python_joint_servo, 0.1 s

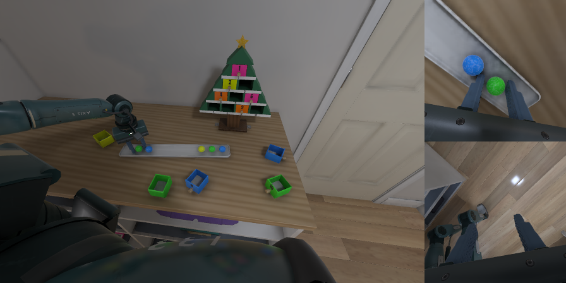R joints 19 125 -41 134 105 -56 36, 248 -420 118, -1 0 -100, -26 -97 1, 60. L joints 97 85 -116 96 -95 69 68, 383 515 18, 4 6 -100, -83 56 0, 35. Torso joints 404. Base. Head 26 43. Camera 104 36 487, 66 32 -68, 44 -90 0
right.servo_j([0.335, 2.181, -0.722, 2.336, 1.825, -0.978, 0.626])
right.gripper.move(0.060)
left.servo_j([1.693, 1.490, -2.030, 1.674, -1.662, 1.209, 1.181])
left.gripper.move(0.035)
torso.move(0.404)
base.move(0.000, 0.000, 0.000)
head.move(0.452, 0.750)

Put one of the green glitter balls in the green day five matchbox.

left.servo_j([1.695, 1.491, -2.028, 1.675, -1.662, 1.212, 1.181])
left.gripper.move(0.032)
